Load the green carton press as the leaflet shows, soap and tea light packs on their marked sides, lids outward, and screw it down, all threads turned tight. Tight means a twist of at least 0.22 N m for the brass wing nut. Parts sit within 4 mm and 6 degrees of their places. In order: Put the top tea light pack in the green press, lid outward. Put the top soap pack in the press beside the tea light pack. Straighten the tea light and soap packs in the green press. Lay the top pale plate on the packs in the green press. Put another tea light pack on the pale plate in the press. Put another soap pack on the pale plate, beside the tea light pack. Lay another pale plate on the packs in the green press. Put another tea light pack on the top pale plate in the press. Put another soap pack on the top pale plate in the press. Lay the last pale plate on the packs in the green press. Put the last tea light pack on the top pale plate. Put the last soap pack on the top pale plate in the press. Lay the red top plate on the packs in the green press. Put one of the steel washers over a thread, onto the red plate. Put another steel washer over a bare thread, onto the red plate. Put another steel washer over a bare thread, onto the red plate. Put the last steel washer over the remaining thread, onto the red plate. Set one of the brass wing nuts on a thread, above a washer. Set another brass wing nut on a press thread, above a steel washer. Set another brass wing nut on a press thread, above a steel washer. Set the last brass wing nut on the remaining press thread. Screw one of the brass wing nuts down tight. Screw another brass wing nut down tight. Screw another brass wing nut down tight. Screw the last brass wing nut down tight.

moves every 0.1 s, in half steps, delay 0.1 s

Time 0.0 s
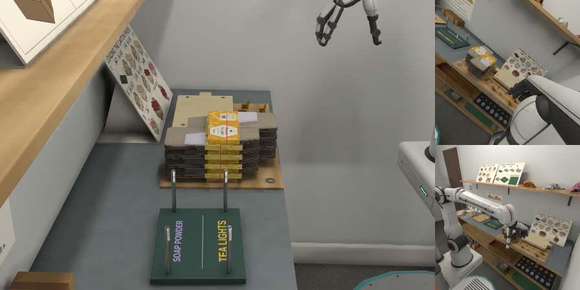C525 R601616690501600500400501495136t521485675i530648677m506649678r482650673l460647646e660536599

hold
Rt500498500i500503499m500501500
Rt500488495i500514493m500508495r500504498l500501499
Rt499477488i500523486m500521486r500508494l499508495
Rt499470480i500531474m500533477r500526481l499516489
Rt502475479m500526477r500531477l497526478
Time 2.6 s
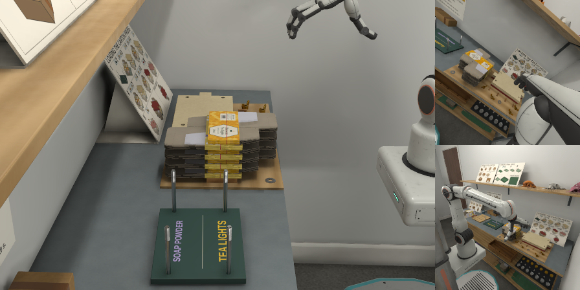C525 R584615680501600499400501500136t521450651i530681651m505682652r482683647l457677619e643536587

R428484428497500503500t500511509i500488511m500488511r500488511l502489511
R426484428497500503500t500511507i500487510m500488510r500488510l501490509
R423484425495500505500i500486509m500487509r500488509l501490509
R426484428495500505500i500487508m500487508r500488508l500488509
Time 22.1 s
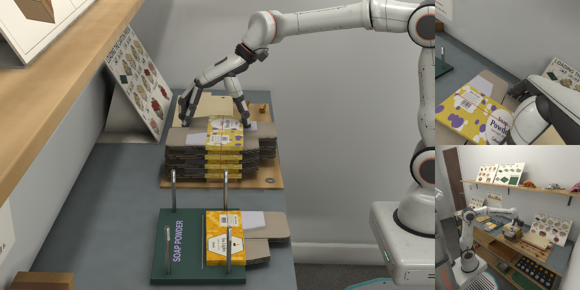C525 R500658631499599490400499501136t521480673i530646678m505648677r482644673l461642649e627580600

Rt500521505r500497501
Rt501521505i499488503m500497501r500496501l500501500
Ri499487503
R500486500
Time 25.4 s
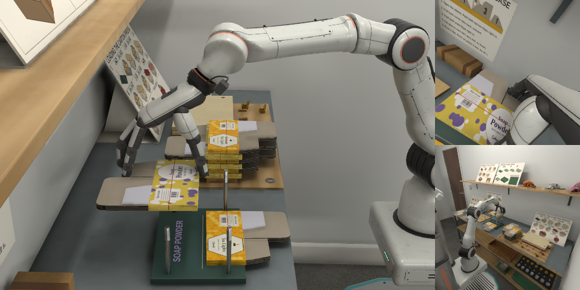C525 R472646536500599490400500498136t521482674i530645678m505646678r483644673l461642649e604588581

hold
R497522505500494500500
R492548508500488502500
R488570511499486502500
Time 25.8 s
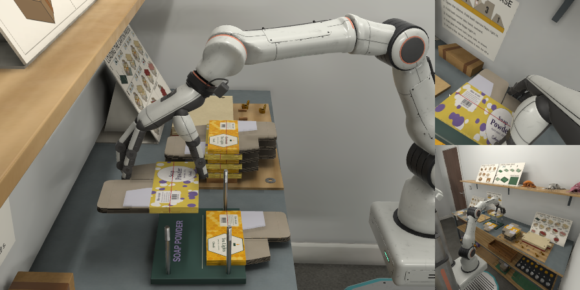C525 R471652537500600491400500493136t521482674i530645678m506646678r483644673l461642649e603588581

R490576511499486502500
R494582508
R499582502498498500500
R502568501t500517504i499486503r500496501
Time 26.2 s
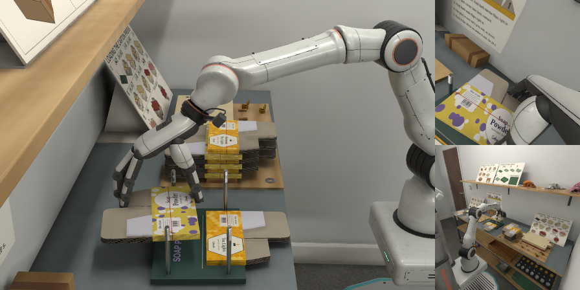C525 R470667538500600490401499486136t521482674i530645678m506646678r483644673l461642649e601589582

R502552501
R502536501
R500526502
R500510502
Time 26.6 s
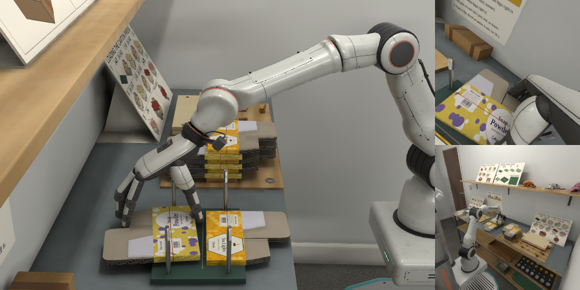C525 R470679538500599490401499486136t521482674i530645678m506646678r482644673l461642649e599590581

R502500501
hold
hold
R500498502t499513504i500490503r500497500
R498498500t500504501i500497501r500499500
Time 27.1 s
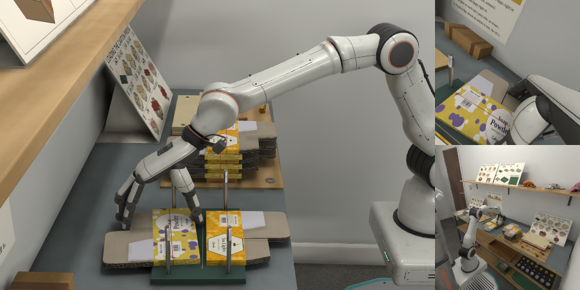C525 R470680538500599490401499486136t521482674i530645678m506646678r482644673l461642649e599590581

R496498501t501500500i500501500m500501500r500501500
Rt501500500i500501500m500502500r500502500l500502499
Rt500499500i500501500m500503500r500502500l500503498
R500496502500500500500t500499500i500501500m500503500r500503500l500503498
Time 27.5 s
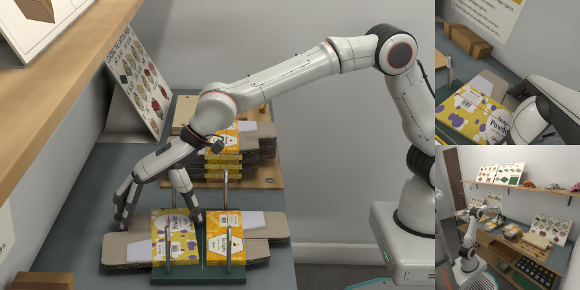C525 R469680538500599490401499486136t522479673i530647677m506647678r482645673l461642648e598591581

R499492502502498491500t500496499i500505498m500506498r500506499l500507496
R499486502502498485500t500499499i500505498r500506499l500508495
R500486502502498485500t500501500i500506497m500502499r500504499
R505490503501498489500t500503501r500502499
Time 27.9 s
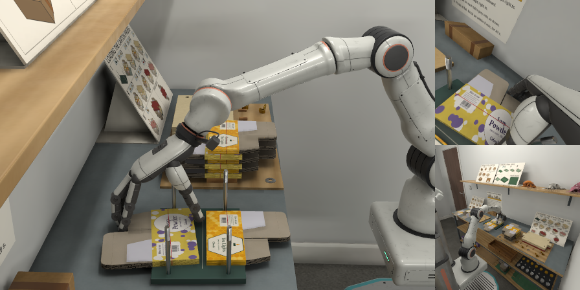C525 R469678538508599491401506485136t522477672i530648677m505653676r482652672l461651643e594593580

R511494503t500503501i500507497l499500500
R519496501500500498500i500508497l500498502
R521498501t500502500i501509496l500498502
R519498501i501504497
